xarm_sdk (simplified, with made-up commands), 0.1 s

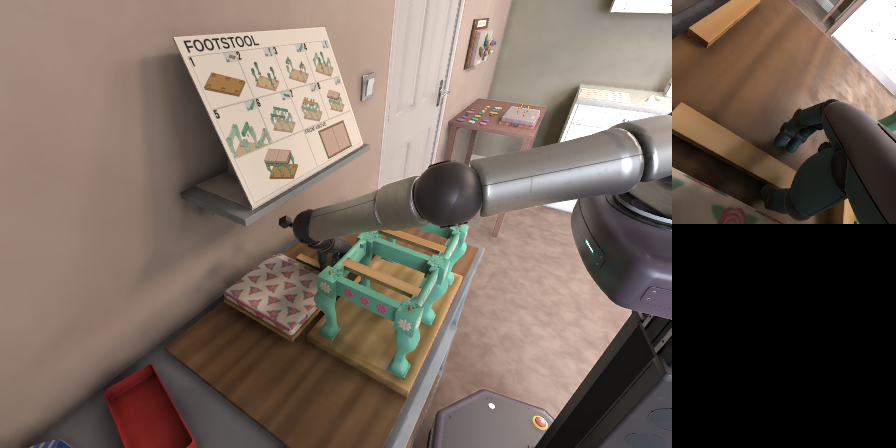R 649 -73 26, 0 0 -100, -21 -98 0, 43, tips 15 18 124, 24 76 126, 7 77 125, -10 40 67, -21 39 60. Base. Camera 375 610 659, 30 -78 -55, -93 -36 1
arm.set_servo_cartesian([649.4, -73.2, 26.5, -179.9, -0.1, -12.1])
arm.set_gripper_position(382)
arm.move_thumb(15.1, 18.3, 124.4)
arm.move_index(23.7, 76.1, 125.5)
arm.move_middle(6.5, 76.8, 125.2)
arm.move_ring(-9.9, 40.1, 66.6)
arm.move_little(-21.5, 39.1, 60.1)
base.move(0.0, 0.0, 0.0)

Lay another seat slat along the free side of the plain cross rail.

arm.set_servo_cartesian([650.4, -70.1, 25.7, -179.9, -0.1, -12.1])
arm.set_gripper_position(313)
arm.move_thumb(15.1, 22.3, 124.4)
arm.move_index(23.7, 71.1, 125.5)
arm.move_middle(6.5, 71.8, 125.2)
arm.move_ring(-9.9, 40.1, 66.8)
arm.move_little(-21.0, 39.1, 60.5)
